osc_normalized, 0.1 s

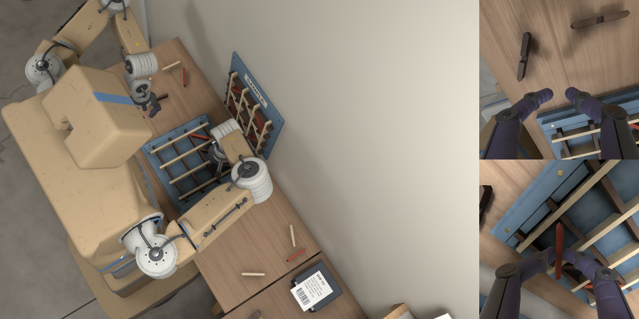R 378 -46 924, 4 9 -100, -69 72 4, 2, tips 0 -10 145, 0 9 146. L 253 232 927, 2 -4 -100, 96 -28 4, 15, tips 0 16 146, 0 -15 147. Base. Camera -19 -474 2444, 28 25 -93, 83 -55 10

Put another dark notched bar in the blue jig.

[0.000, 0.000, 0.000, 0.000, 0.000, 0.000, 1.00, 0.000, 0.000, 0.000, 0.000, 0.000, 0.000, -0.048, 0.088, -0.016, 0.014, 0.008, -0.096, 0.77, 0.000, 0.000, 0.000, 0.000, 0.000, 0.000, 0.000, 0.000, 0.000]
